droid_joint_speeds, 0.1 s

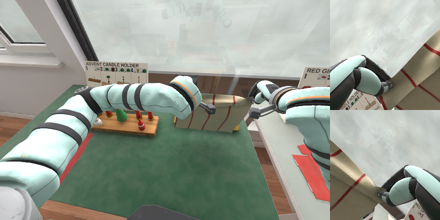R joints 49 39 -16 129 61 -116 80, 537 -176 295, 42 4 -91, 90 8 42, 0, tips 13 37 102, 14 48 105, 3 47 104. L joints 81 38 -55 123 76 -139 135, 519 47 296, 42 4 -91, -90 -7 -42, 0, tips 12 -36 103, 16 -48 105, 4 -46 104. Torso joints 223. Base. Head 15 38. Camera 158 17 587, 66 21 -72, 26 -97 -4

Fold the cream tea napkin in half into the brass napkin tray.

[-0.04, 0.03, 0.04, -0.04, -0.02, 0.11, -0.07, 1.00, 0.000, 0.000, 0.000, 0.000, 0.000, 0.000, 0.000, 0.000, 0.000, 0.02, -0.06, -0.02, -0.09, -0.04, 0.04, -0.05, 1.00, 0.000, 0.000, 0.000, 0.000, 0.000, 0.000, 0.000, 0.000, 0.000, 0.000, -0.002, 0.003, 0.00, 0.00, 0.00]
